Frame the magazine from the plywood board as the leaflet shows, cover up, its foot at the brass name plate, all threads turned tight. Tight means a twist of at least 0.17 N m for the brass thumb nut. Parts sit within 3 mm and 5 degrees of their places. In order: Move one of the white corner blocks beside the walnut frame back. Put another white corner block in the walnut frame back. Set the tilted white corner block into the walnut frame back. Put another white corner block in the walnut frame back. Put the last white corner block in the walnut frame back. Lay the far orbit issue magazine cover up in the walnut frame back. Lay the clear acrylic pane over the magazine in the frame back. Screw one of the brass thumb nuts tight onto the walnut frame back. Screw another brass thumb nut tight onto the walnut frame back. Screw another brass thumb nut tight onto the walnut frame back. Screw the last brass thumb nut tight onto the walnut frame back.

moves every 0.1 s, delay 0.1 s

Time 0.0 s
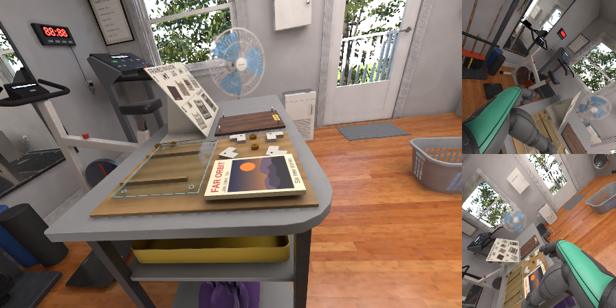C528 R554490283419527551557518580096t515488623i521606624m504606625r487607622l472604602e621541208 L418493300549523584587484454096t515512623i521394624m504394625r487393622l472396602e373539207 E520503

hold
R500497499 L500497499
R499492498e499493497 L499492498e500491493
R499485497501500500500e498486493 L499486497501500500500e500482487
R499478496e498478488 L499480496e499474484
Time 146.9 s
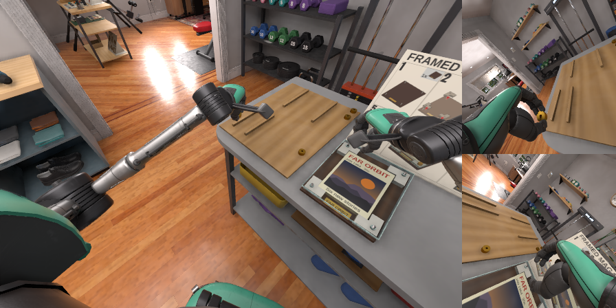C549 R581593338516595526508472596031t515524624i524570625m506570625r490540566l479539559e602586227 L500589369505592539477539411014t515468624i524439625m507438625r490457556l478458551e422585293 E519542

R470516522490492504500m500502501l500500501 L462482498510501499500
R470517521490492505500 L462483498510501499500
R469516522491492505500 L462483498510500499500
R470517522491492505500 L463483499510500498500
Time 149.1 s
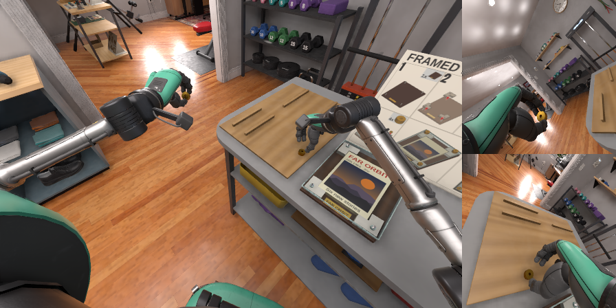C549 R555612356499600500486500599034t515523624i524571625m506572625r490540566l478539560e585584253 L465573368510575566478566428014t516468624i524439625m506439624r490457556l478458551e385563270 E519542

R499520497
R499516498
R500511500
R500509500
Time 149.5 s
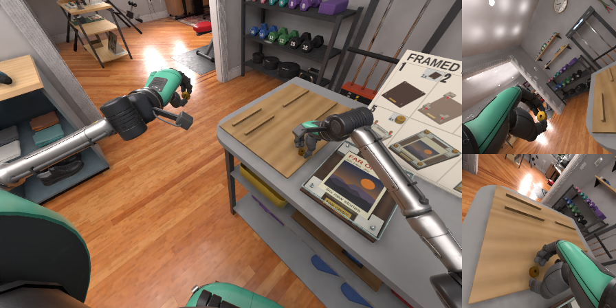C549 R555619355500600500487500599034t515523624i524571625m506572625r490540566l478539560e584586252 L465573369510575566478566428014t516468624i524439625m506439624r490457556l478458551e385563270 E519542

hold
hold
hold
R500502499t500502500i500498500m500497500 Lt500487496m500506498
R500500499t500508500i500492500m500492500
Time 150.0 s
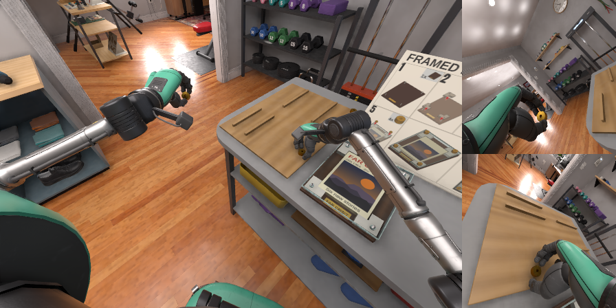C549 R555621355500600500487500599034t515522624i524571625m506571625r490540566l478539560e584587252 L465573369510575566478566428014t516468624i524439625m506439624r490457556l478458551e385563271 E519542

R500499500t500506500i500494500m500494500
Rt501507499m500497499r500500499l501500499
Rt501513497i499495499m500494498r500500497l501500497
Rt501516495i499493498m500493497
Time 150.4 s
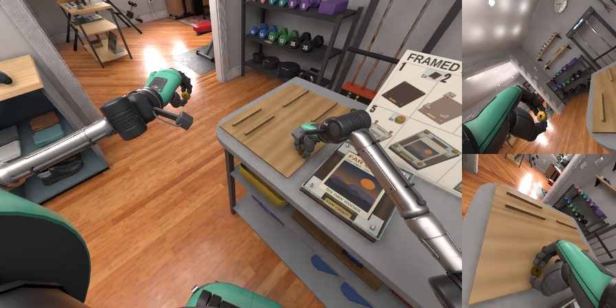C549 R555620355500600500487500599021t515529624i524565625m506565625r490540566l479539560e584586252 L465573369510575566478566428014t516468624i524439625m506439625r490457556l478458551e385563270 E519542

Rr500500497l501500497
R500497499i499493498m500493498r500500497l501500497 L503501498500499500500
R501483499r500500497 L515506492497498500500
R504470498500498500500t500512497r500500497l500500498 L529510485493497499500
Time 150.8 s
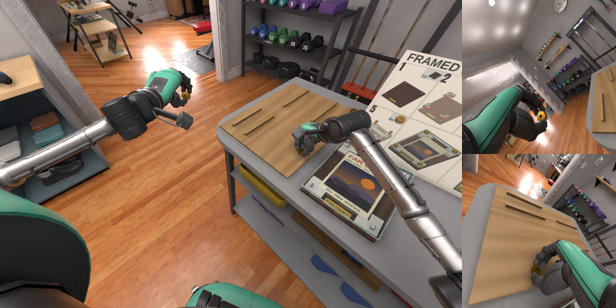C549 R555620355500600500486500599014t516534623i523563625m506563624r490540562l479539556e584586252 L466574368509575566478566428014t516468624i524439625m506439625r490457556l478458551e385563271 E519542

R516468494500493500500i499493498m499493497r500501497l500500498 L540514479490497499500
R530476489500487500500 L546516476488497499500
R539487486500483500500r500501498l500501498 L548517475488497499500
R541494485500482500500 L549517475488496499500
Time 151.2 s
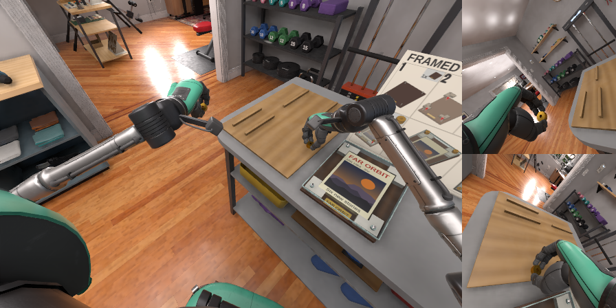C549 R561609352501600500477500597014t516533624i523562625m506562624r490540558l479539553e590583251 L480580360508582556482557419014t516468624i524439625m506439625r490457556l478458551e396575279 E519542

R541499484499482500500 L548517476488496500500e554531520
R540499484499482501500r500501499l500501499 L547517476488496500500e555525517
R540499485500482501500 L547517476489496500500e555520513
R540499485500482500500 L548517476489496500500
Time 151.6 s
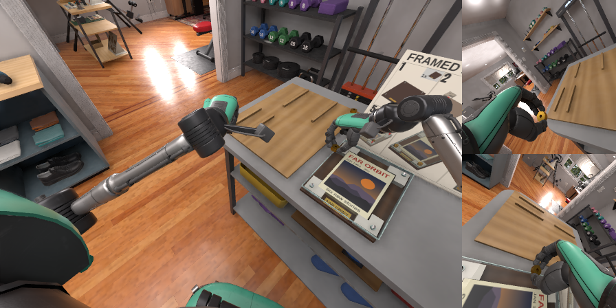C549 R579608345500600500450500587014t516533624i523562625m506562624r490541557l478541552e600579244 L502588348505591540488540409014t516468624i524439625m506439625r490457556l478458551e424591287 E519542

R540499484500482500500r499501499l500501499 L548517476488496500500
R540499484499482500500 L547518476488496500500
R540500485499482500500 L547518476488496500500
R539500485500482500500 L547518476489496500500e551503497
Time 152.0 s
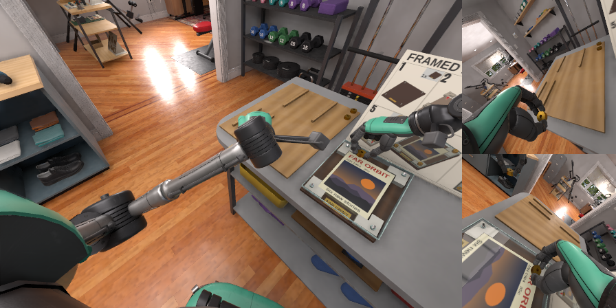C549 R594608340500600500432500573014t516533624i523562625m506562624r490542556l478542551e604576243 L519595339503596527493527404014t516468624i524439625m506439625r490457556l478458551e441595289 E519542

R539499485500482500500 L547517476489495500500e550499496
R539499485500482500500 L547518476489495501500
R537500485500483500500 L545517477489496501500
R533502487500485499500 L541518479490497501500e536490499
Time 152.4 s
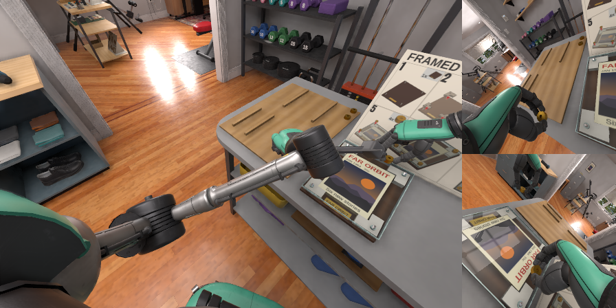C549 R610608334500600500416500554014t516533624i523562625m506562624r490542556l478542551e607569246 L539602329501599511500511401014t516468624i524439625m506439625r490457556l478458551e462595286 E519542

R524506490499489499500 L530517484492497500500e522487507
R515509494499493499500 L518516491495498500500e510490508
R506507497 L508510496t499487496e503496504
hold
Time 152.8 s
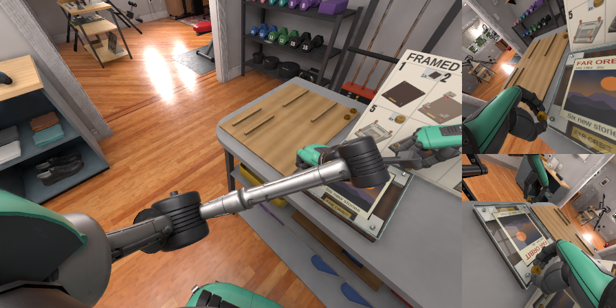C549 R621610330500600500408500539014t516533624i523562625m506562624r490542556l478542551e606563250 L552610321499600500504500400014t516468624i524439625m506439625r490457556l478458551e473591287 E519542

hold
hold
hold
hold
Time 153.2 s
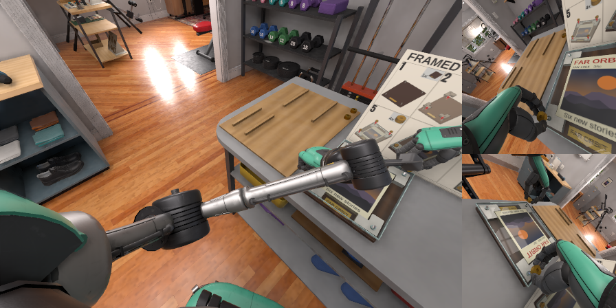C549 R621611329501600500408501539014t516533624i523562625m506562624r490542556l478542551e607563251 L553610321500600500504500400014t514468624i524439625m506438625r490457556l478458551e473591287 E519542

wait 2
R500503498 L501503499
R501506496 L502507499e498498503
R501506497 L502507499e497496506
R501504499 L500504500e497496507
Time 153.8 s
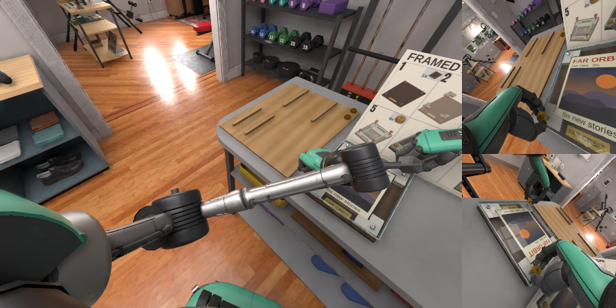C549 R621612328501600500408501539014t516533624i523562625m506562624r490542556l478542551e607564250 L553612321500600500504500400014t514468624i524439625m506438625r490457556l478458551e473591288 E519542

R499503500 L500503500t502487497m500507497
R499503500 L500503500
R500503500 L500503499
R500504499 L500504499
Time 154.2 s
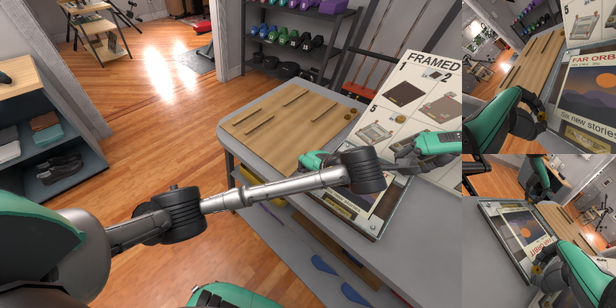C549 R621614328501600500408501539014t516533624i523562625m506562624r490542556l478542551e607564250 L553614321500600500504500400015t515468624i524439625m507439624r490457556l478458551e472590289 E519542

R500504499 L500504500
R500504500 L500504500
L499503499
hold
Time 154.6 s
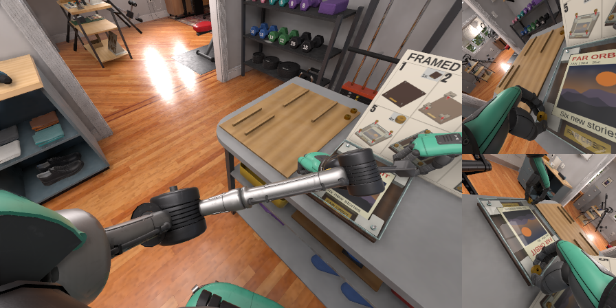C549 R622615328501600500408500539014t516533624i523562625m506562624r490542556l478542551e606565250 L554615321500600500504500400014t515468624i524439625m507439624r490457556l478458551e472590289 E519542

hold
hold
R500501499500509500500 L500501499500509500500
R500501499500520500500 L500501499500521500500
R500501499500535500500 L499501499500535500500
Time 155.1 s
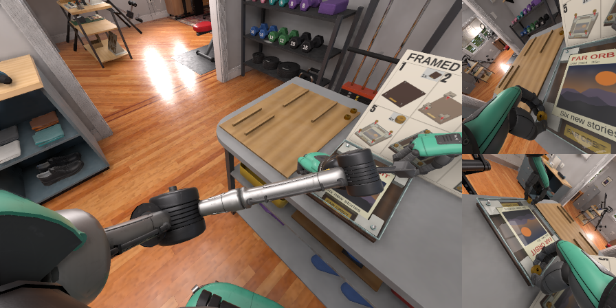C549 R621615328501600500409500542014t516533624i523562625m506562624r490542556l478542551e607566249 L553615321500600500500500400014t516468624i524439625m507439624r490457556l478458551e471590289 E519542

R500501499500546500500e512522450 L499501499500546500500e460496518
R500501499500552500500 L499501499500552500500
R500502499500553500500 L499501499500554500500t499487496
R499502499501554500500 L498501499500554500500
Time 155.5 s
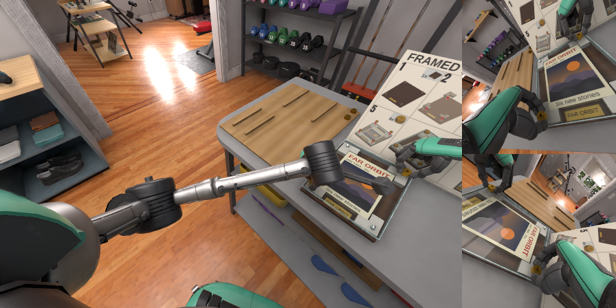C549 R621615328501600499448501585014t515534624i524562625m506562624r490542556l478542551e611574231 L553616321499600500445500417014t516467624i524438625m507439624r490457556l478458551e457589296 E519542

R499501500501553500500 L498501500500553499500
R499501500501553500500 L498501500499553499500
R499502500500553500500 L499501501499553499500
R499502500500554500500 L499501501499553499500
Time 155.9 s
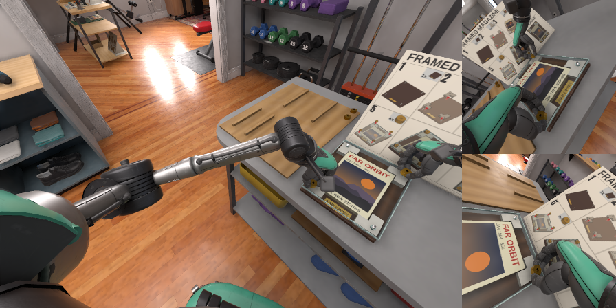C549 R621615328500600499519501598014t515533624i524562625m506562624r490542556l478542551e611578221 L553616321499600501403499477014t515467624i524438625m507438625r490457556l478458551e448583302 E519542

R499502500500554499500t501513495i499494498r500501500 L499501501500553499500
R500502501500554499500 L500501502500554500500
R500502501499554499500 L500501502500554500500
R500502501499554500500 L500501502500554500500
